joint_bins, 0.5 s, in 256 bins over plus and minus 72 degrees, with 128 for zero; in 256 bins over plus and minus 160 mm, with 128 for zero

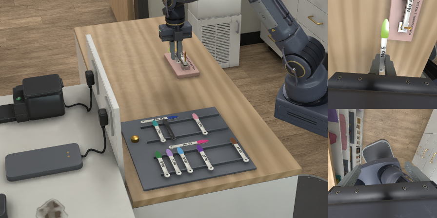R joints -30 -13 4 114 -16 90 53, 252 -169 281, 0 0 -100, -31 -95 0, 110. L joints 4 30 -6 85 -19 64 -33, 508 312 116, 0 0 -100, -55 -84 0, 11. Torso joints 495. Base. Camera -666 1672 1000, 57 -63 -53, -75 -66 -2

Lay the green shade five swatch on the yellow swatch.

128 128 128 128 128 128 128 255 111 145 129 111 130 134 145 19 128 128 128 128
